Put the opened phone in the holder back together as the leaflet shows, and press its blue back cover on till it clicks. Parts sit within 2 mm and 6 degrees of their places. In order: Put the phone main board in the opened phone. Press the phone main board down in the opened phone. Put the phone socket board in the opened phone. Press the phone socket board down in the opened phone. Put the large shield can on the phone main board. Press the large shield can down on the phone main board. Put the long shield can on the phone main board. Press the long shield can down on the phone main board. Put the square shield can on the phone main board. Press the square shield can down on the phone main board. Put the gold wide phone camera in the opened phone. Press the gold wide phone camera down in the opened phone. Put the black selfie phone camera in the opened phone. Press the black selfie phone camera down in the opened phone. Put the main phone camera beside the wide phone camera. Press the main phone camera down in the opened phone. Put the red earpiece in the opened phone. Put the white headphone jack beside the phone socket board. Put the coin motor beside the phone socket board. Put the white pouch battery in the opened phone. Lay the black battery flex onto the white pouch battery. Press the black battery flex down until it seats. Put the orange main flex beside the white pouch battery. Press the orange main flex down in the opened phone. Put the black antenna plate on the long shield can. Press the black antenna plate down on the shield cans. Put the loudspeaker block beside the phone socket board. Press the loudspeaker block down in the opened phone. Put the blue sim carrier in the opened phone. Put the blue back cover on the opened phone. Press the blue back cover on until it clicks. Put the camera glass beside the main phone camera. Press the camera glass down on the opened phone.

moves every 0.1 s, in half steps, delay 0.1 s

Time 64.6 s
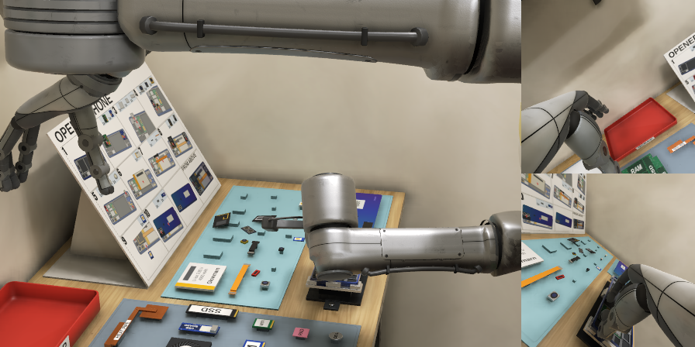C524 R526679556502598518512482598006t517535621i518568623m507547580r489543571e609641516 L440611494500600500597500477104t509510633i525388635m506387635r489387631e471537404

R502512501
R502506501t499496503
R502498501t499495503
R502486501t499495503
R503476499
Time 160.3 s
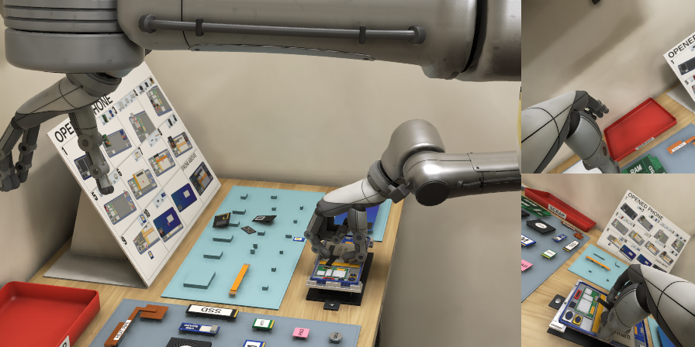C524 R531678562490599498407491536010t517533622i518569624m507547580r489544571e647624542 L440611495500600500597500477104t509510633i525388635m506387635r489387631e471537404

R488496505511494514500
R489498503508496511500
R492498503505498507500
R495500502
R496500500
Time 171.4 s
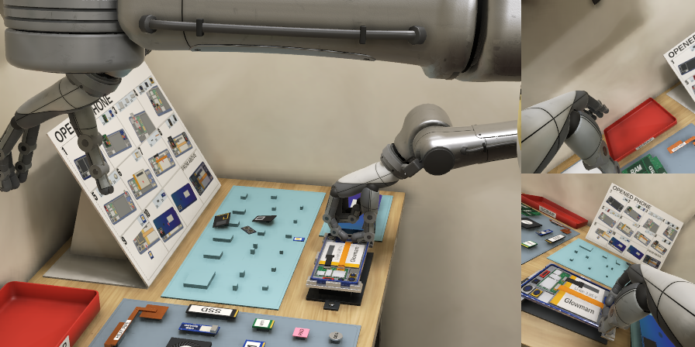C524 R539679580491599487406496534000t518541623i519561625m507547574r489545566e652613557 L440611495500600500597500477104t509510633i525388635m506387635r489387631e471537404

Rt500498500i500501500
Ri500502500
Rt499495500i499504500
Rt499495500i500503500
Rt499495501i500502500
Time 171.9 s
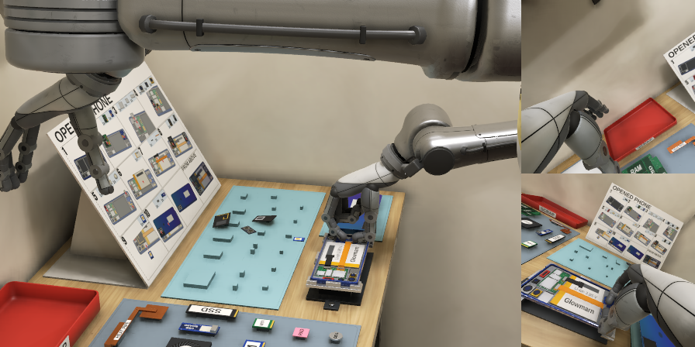C524 R539679580491599487406496534003t518537622i519565624m507547575r489545566e652613557 L440611495500600500597500477104t509510633i525388635m506387635r489387631e471537404

Rt499496501
R502498496
R502494496
R501488498
R501484498t500500501
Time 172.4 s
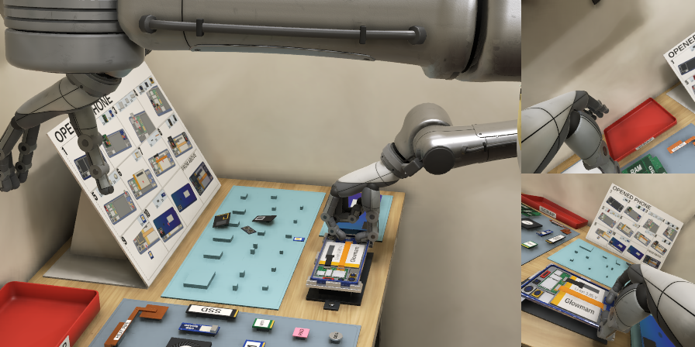C524 R539678580491599487406496534007t517534623i519566624m507547575r489545566e652613557 L440611495500600500597500477104t509510633i525388635m506387635r489387631e471537404

R501484498t501502500m500500502r500499502
R501488498m500500504r500499503
Ri500499499r500499504
Rt500501499m500500503
hold
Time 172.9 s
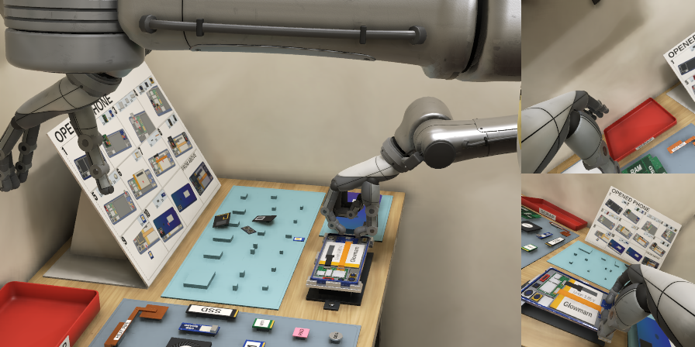C524 R539676580491599487406496534004t517536623i519565624m507547579r489543570e652612558 L440611495500600500597500477104t509510633i525388635m506387635r489387631e471537404

R499498493502500501500t500499500i499502500r500500501
R485494472511502505500t499497500i499504500
R472490450520502508500
R467496441526502511500
R470506449526502511500t500499500
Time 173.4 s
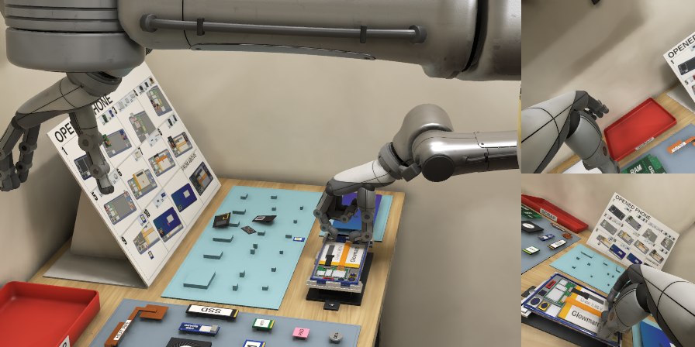C524 R533675571485599501407485534009t517533622i518569624m507547580r489543571e650621544 L440611495500600500597500477104t509510633i525388635m506387635r489387631e471537404

R482512469517502506500
R495514488
R501516498
R503518499
R503518499
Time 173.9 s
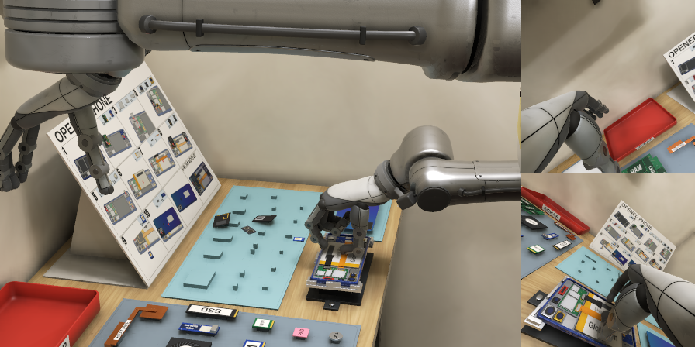C524 R532678568483598506408482534008t517534620i518569624m507547580r489543571e648626535 L441611495500600500597500477104t509510633i525388635m506387635r489387631e471537404

hold
Rt499498503
R500512500t499497503
R500506500t499497504
R500498500t499497504
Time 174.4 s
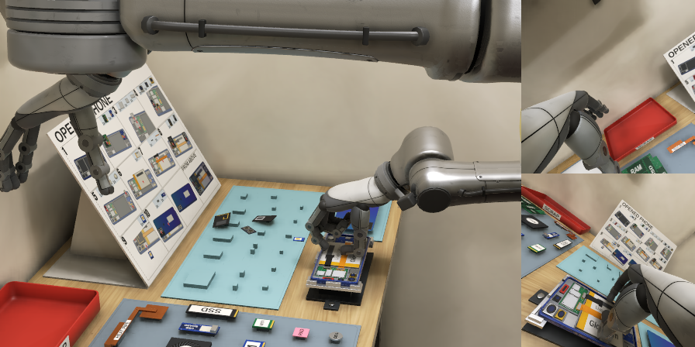C524 R532678568483598506408482534008t517534621i518569624m507547580r489543571e648626535 L440611495500600500597500477104t509510633i525388635m506387635r489387631e471537404

R502488501
R503478499t499497502
R504466497t500499500
R504464497t500501499
R503476499t500502498
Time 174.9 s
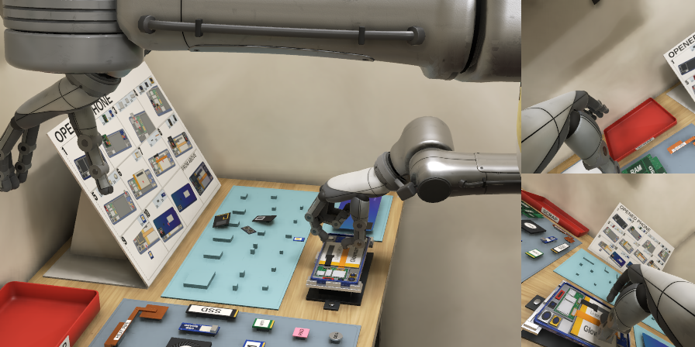C524 R532672569483598506408482534010t516532623i518569624m507547580r489543571e649625537 L440611495500600500597500477104t509510633i525388635m506387635r489387631e471537404

hold
hold
hold
R484490514499498497500t500498500i500502500
R462482535496496494500t499495500i499505500
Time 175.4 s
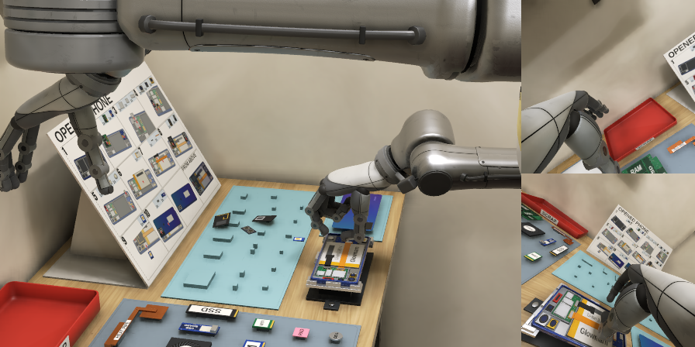C524 R529670571484599505407483533011t517532622i518570624m507547580r489543571e648624540 L440611495500600500597500477104t509510633i525388635m506387635r489387631e471537404

R438482556492492489500
R422488573490490484500
R413494581491490482500
R412498583491490482500
R413500581492488485500
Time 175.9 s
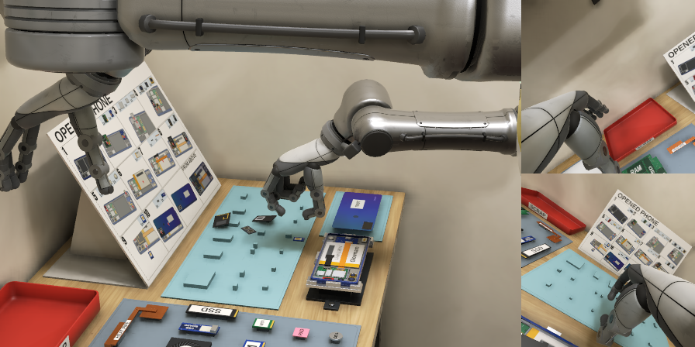C524 R511669589498600497404499526016t516528622i517574624m507547580r489543571e623618570 L440611495500600500597500477104t509510633i525388635m506387635r489387631e471537404

R414504580492488485500
R414510580493490483500
R414518580493490483500
R422528573495490484500
R432536562495490484500
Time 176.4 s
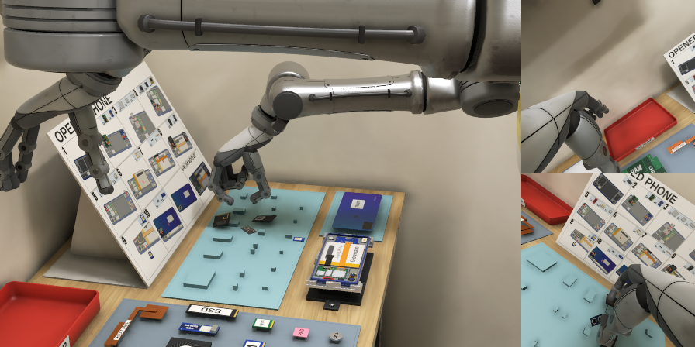C524 R489674610514598489403516516016t516528622i517574624m507547580r489543571e589608585 L440611495500600500597500477104t509510633i525388635m506387635r489387631e471536404

R455540540497492487500
R475536519500494491500
R494524504
R501506498501500498500
hold
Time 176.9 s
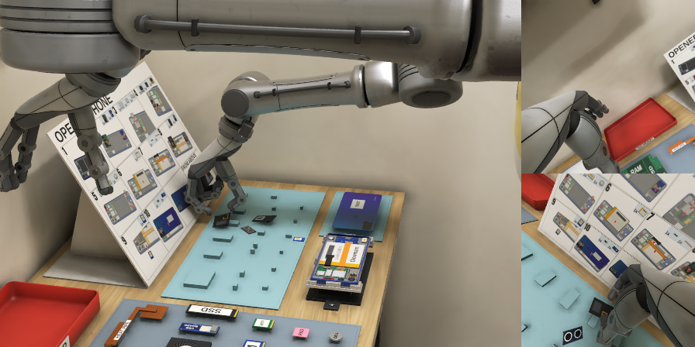C524 R482682616523597487404524511016t516528622i517574624m507547580r489543571e572605583 L440611495500600500597500477104t509510633i525388635m506387635r489387631e471536404

hold
R499506497
R497514496501498503500
R500516496
R505512496500500500500
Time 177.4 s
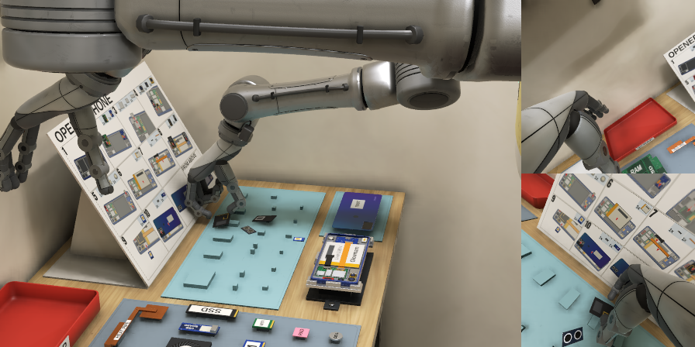C524 R482685616522597488403523510016t516528622i517574624m507547580r489543571e570606582 L440611495500600500597500477104t509510633i525388635m506387635r489387631e471536404

R505506498
R504502497
hold
Rt500502500i500498500
Rt501505500i501495500
Rt501505500
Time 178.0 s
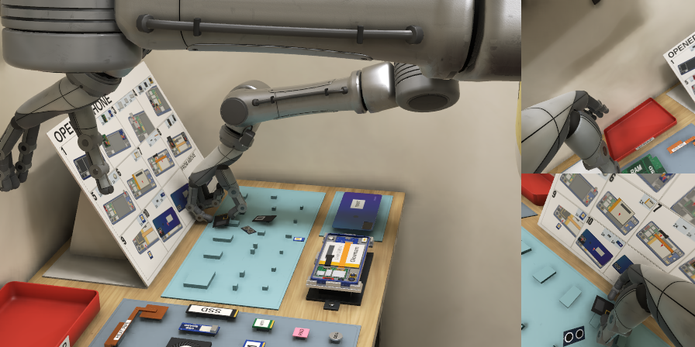C524 R482686616522597488403523510015t516529622i518573623m507547580r489543571e570606582 L440611495500600500597500477104t509510633i525388635m506387635r489387631e471536404

Rt501505500i501495500
Rt500502499i500498499r500500499
Rm500500498r500500498
Rm500500497r500500497
R503490499r500501498
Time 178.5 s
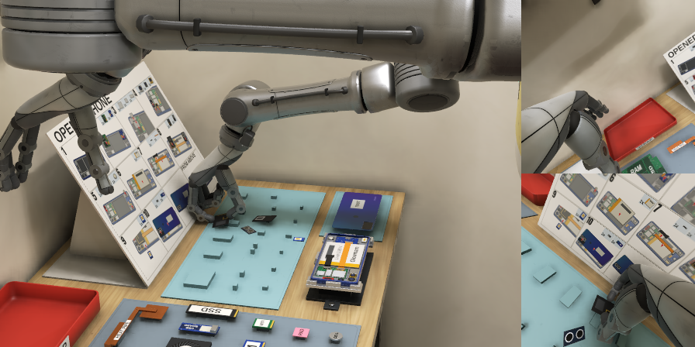C524 R482686616522597488403523510012t516531622i518571624m507547578r489543569e570606582 L440611495500600500597500477104t509510633i525388635m506387635r489387631e471536404

R504484497
R502476496
R502474496
R504482497
R502492496
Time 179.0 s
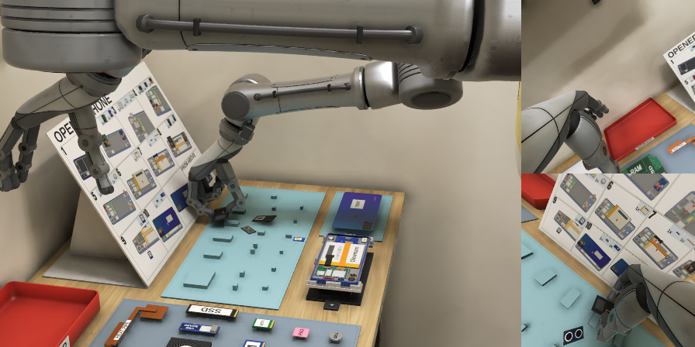C524 R482682616522597488403523511012t516531622i518571623m507547577r489544568e572605583 L440611495500600500597500477104t509510633i525388635m506387635r489387631e471536404

R501496498
hold
R505494496500502500500
R517480480501516503500
R534466459502534505500
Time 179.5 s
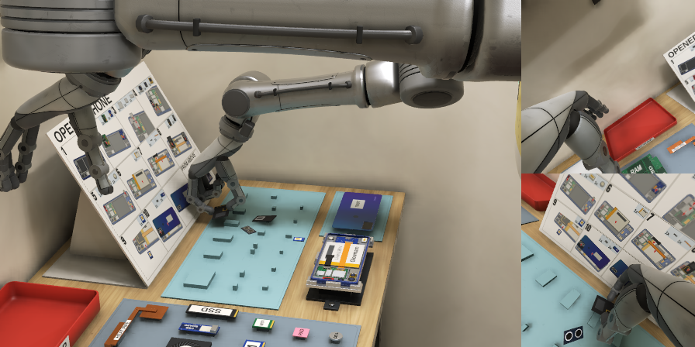C524 R483681616522597487404523512012t516531622i518571623m507547577r489544568e576606584 L440611495500600500597500477104t509510633i525388635m506387635r489387631e471536404

R557464428503554508500e609552475
R573470405502570510500e620574442
R583480394503580511500
R582486392506582510500
R582490389507580508500
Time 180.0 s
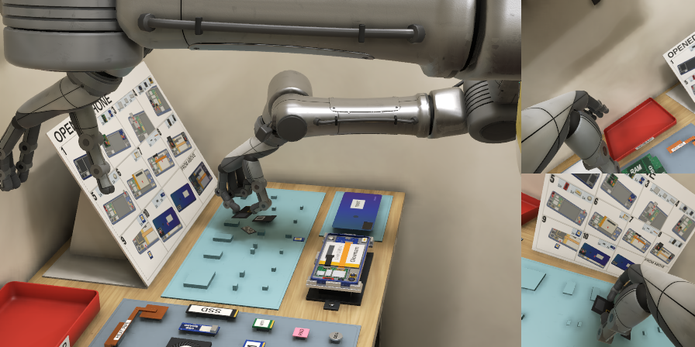C524 R499674595504598483424515564012t516531622i518571623m507547577r489544568e605624567 L441611495500600500597500477104t509510633i525388635m506387635r489387631e471536404

R583494390508580506500
R582498392509580505500
R581500391510582503500
R578506392512582499500e503534362
R572510400511578497500e497520397
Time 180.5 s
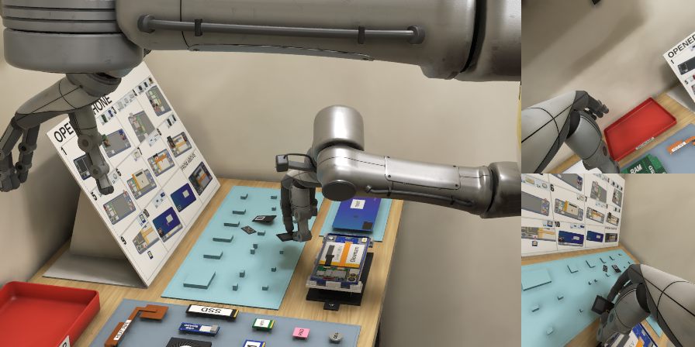C524 R521673565488599496494503600012t516531622i518571623m507547577r489544568e614639529 L440611495500600500597500477104t509510633i525388635m506387635r489387631e471536404

R554514420508564497500e489512420
R537516445506546496500
R520514470504526497500
R508512488
hold
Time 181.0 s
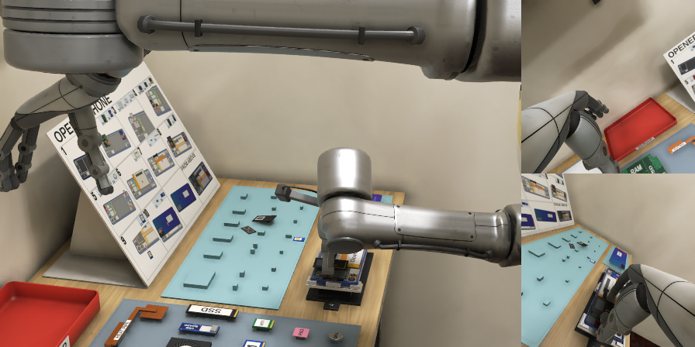C524 R529676553489599505529498596012t516531622i518571623m507547577r489544568e613641514 L440611495500600500597500477104t509510633i525388635m506387635r489387631e471536404

hold
hold
hold
R501502498
R501506498501500498500
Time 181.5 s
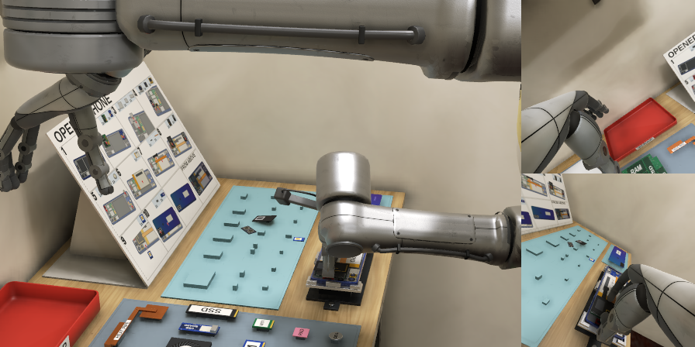C524 R529677553490599505529498596012t516531622i518571623m507547577r489544568e613641514 L440611495500600500597500477104t509510633i525388635m506387635r489387631e471536404

hold
R501502498
hold
R501500498m500500499r500500499
Rt500501500i500499500m499500500r500499500
Rt500499500i500501500m500500502r500499502
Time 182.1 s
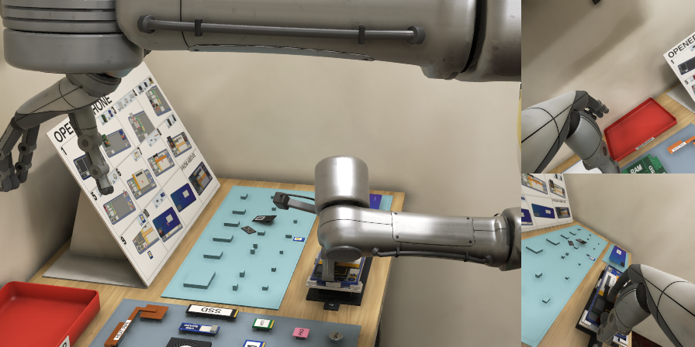C524 R529678553491599505529498596012t516531622i518571624m507547576r489544568e613641514 L440611495500600500597500477104t509510633i525388635m506387635r489387631e471536404

Rt500497500i500502500m500500504r500499503
Ri500502500m500500502r500500503
Rm500500502
hold
R503494499
R503488499
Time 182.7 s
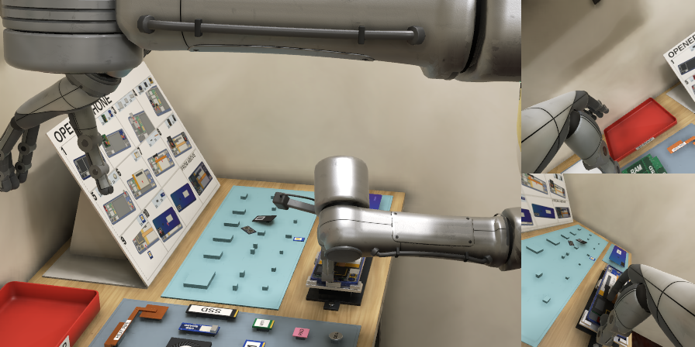C524 R529678553491599505529498596016t516528622i518573624m507547580r489543572e613641514 L440611495500600500597500477104t509510633i525388635m506387635r489387631e471536404

R503484499
R501484498
R501490498
hold
hold
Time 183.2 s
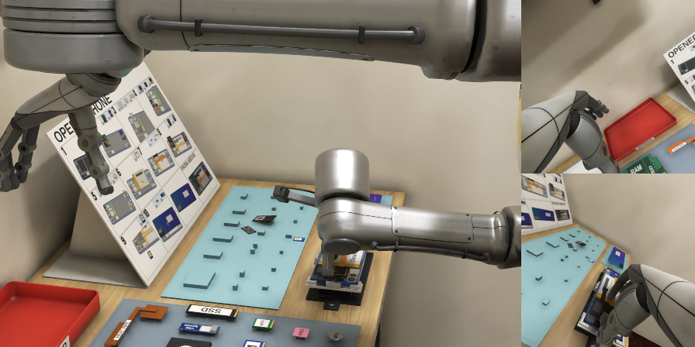C524 R529675553491599505529498596016t516528622i518573624m507547580r489543572e612641514 L440611495500600500597500477104t509510633i525388635m506387635r489387631e471536404

R501500512505486494500
R502502523512472486500
R502504526514466482500e513494558
R502504521514468485500e512492556
R500506513509480491500
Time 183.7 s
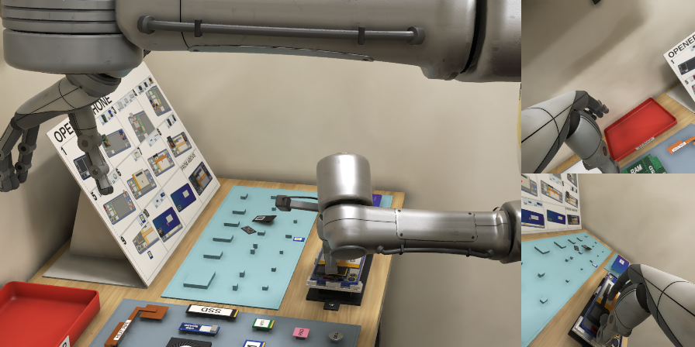C524 R530676557499599512510488599016t516528622i518573624m507547580r489543572e616640524 L440611495500600500597500477104t509510633i525388635m506387635r489387631e471536404

R501508503
R501514498
R502520496
R503526499
R502528501
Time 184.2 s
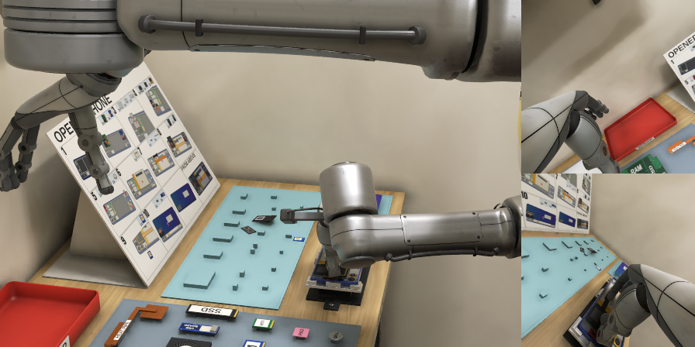C524 R530678558500599514504486599013t517531619i518573624m507547580r489543572e616639525 L441611494500600500597500477104t509510633i525388635m506387635r489387631e471536404

R501526503
Rt499496505
Rt499495506
R501522503t499494506
R501512503
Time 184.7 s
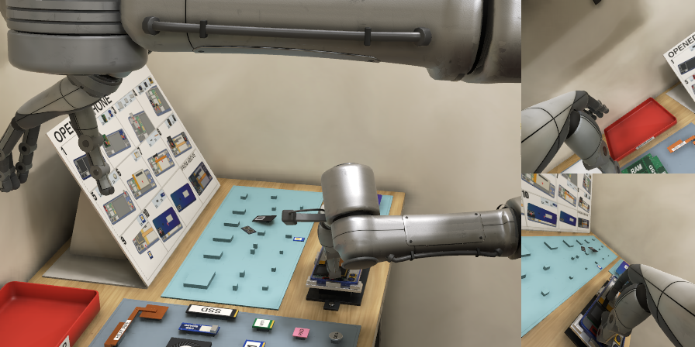C524 R530679558500599513503487599013t517531619i518573624m507547580r489543572e616639525 L441611494500600500597500477104t509510633i525388635m506387635r489387631e471537405

R501500503t498493506
R501488503t498492505
R502476501
R504468497t499494502e494498508
R504464497t501501499
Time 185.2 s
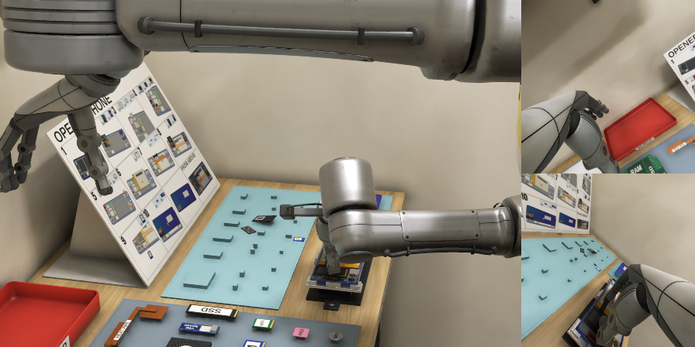C524 R529675559501599514504486599020t515524625i518573624m507547580r489543572e616639526 L440611495500600500597500477104t509510633i525388635m506387635r489387631e471537404

R504476497t501504497
hold
Rt501503498
hold
R498498504t500502500i500498500
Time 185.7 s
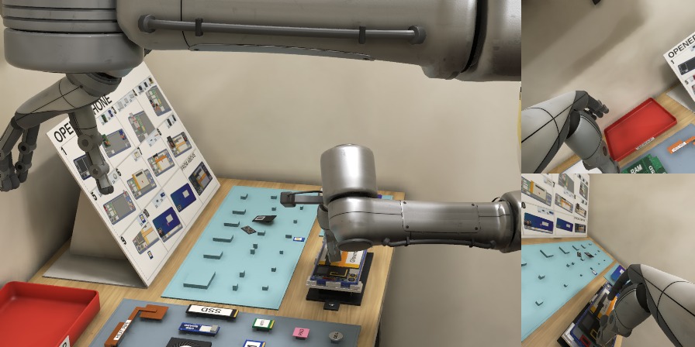C524 R530671559501599515504485599016t516528622i518573624m507547580r489543572e615639526 L440611495500600500597500477104t509510633i525388635m506387635r489387631e471536404

R487488525501506498500t500503499i500497499
R473482553500514496500t501512496i502488495m500500498r500500498
R456484585496522494500t500502500i500498500m500501500r500500499
R444490609497528492500t500508498i501493498m500500499r500500499e386498534
R439498619497532492500t499496502i499505503m500500501r500500501e374492532
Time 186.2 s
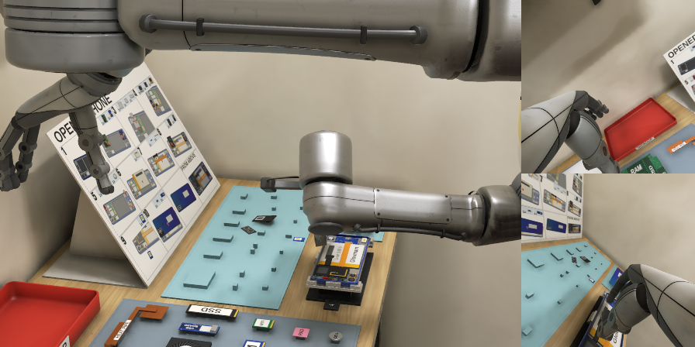C524 R523669573506599513515486598006t517535621i519566622m507547579r489543570e598640532 L440611495500600500597500477104t509510633i525388635m506387635r489387631e471536404

R439504619496532491500
R440510617496532491500
R440516617497532492500i500501500
R444528613497532492500
R451538601496530494500
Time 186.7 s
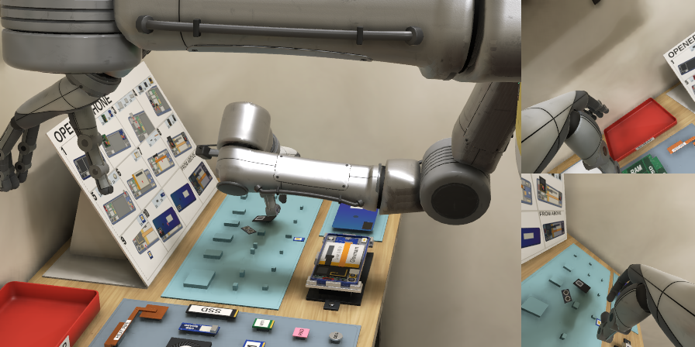C524 R505674607519598503545489589010t517532622i518570624m507547580r489543571e565630545 L440611495500600500597500477104t509510633i525388635m506387635r489387631e471536404

R465544572497524496500
R482540540499518497500
R495524513
hold
hold
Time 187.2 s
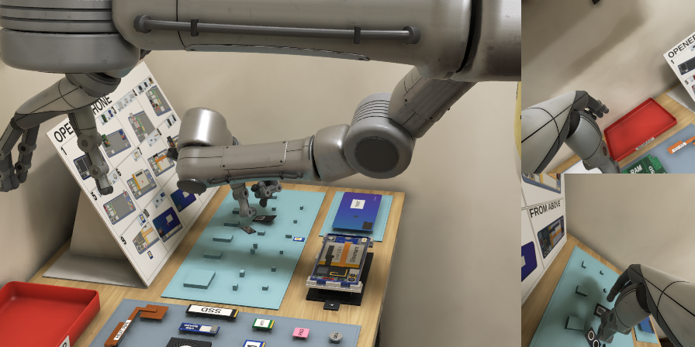C524 R500682617522598498556489582010t517532622i518570624m507547580r489543571e549619550 L440611495500600500597500477104t509510633i525388635m506387635r489387631e471536404

hold
R501506498501500503500
R499514497500500504500
R502514496
R504510497
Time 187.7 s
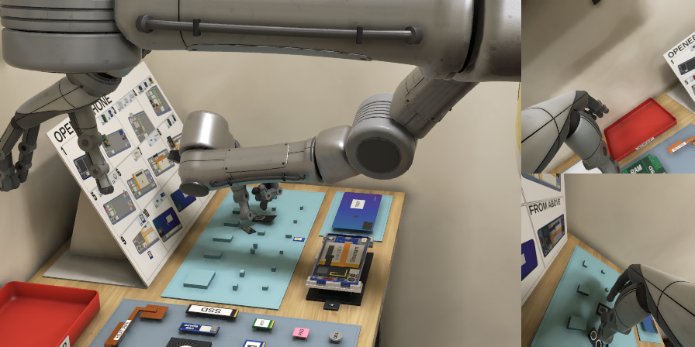C524 R500684617520598498557490582010t517532622i518570624m507547580r489543571e549620550 L440611495500600500597500477104t509510633i525388635m506387635r489387631e471536404

R506506496
R504502497
R504500497
R501498498502500501500
Rt500502500i500498500
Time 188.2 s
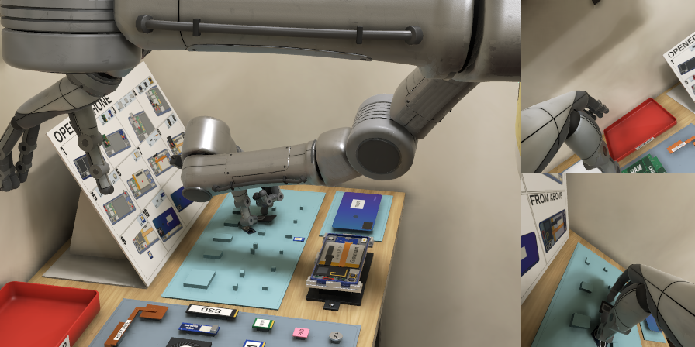C524 R501686617520598498556490582010t517532622i518570624m507547580r489543571e549620550 L440611495500600500597500477104t509510633i525388635m506387635r489387631e471536404

Rt501505500i500495500
hold
Rt501505500i501495500
Rt500502499i500498499
Rt500502499m500500498r500500498
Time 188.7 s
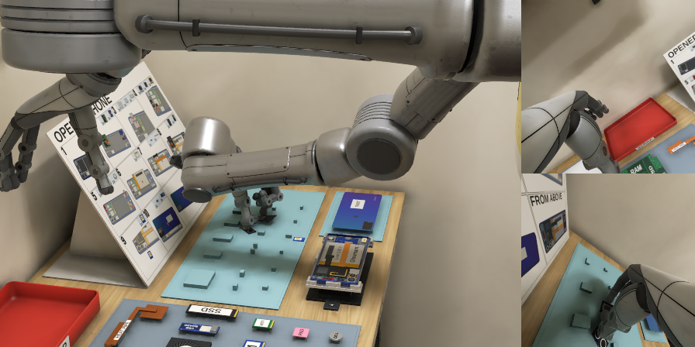C524 R500686617519598499556490582006t517535623i518567625m507547580r489543571e549620550 L440611495500600500597500477104t509510633i525388635m506387635r489387631e471536404

Rm500500497r500500497
R504490497
R504482497m500500498r500501498
R502476496
R502476496
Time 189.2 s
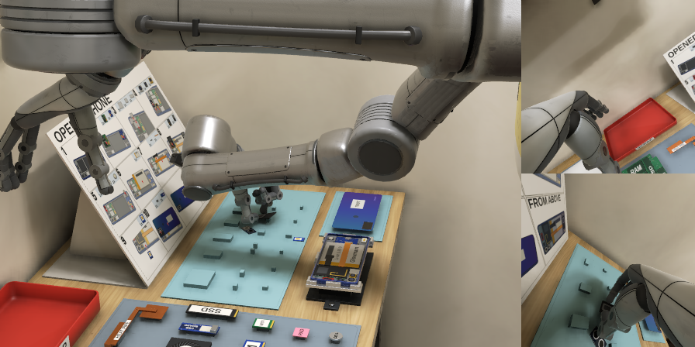C524 R501684617519598499557490582006t517535622i518567624m507547577r489544568e550621550 L440611495500600500597500477104t509510633i525388635m506387635r489387631e471536404

R502482496
hold
hold
hold
R515476483503494504500
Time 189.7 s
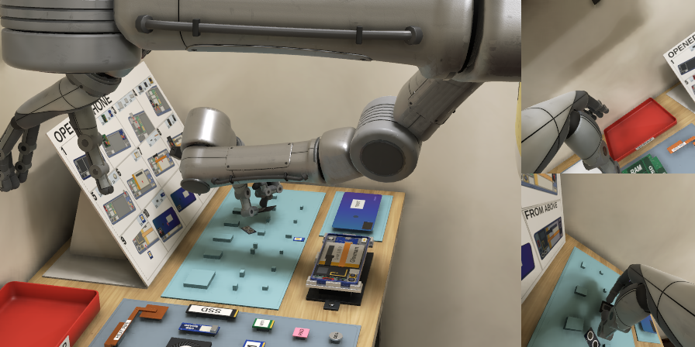C524 R501682617519598499556490582006t517535622i518567624m507547576r489544567e551621550 L440611495500600500597500477104t509510633i525388635m506387635r489387631e471536404

R536458465504490509500e575546485
R564458436507486517500e617566465
R587466414508482520500e643568445
R598478402507480522500e652560432
R598488402507478522500e652544427
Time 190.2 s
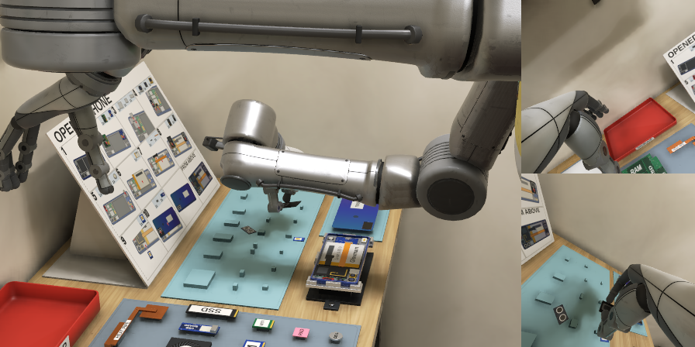C524 R517673601504600507546492589006t517535622i518567624m507547576r489544567e583637539 L440611495500600500597500477104t509510633i525388635m506387635r489387631e471536404

R593500406507480522500e648528425
R587506414507480522500e648508443
R566512433504484518500e627494475
R547518452502488514500e590490487
R524518474
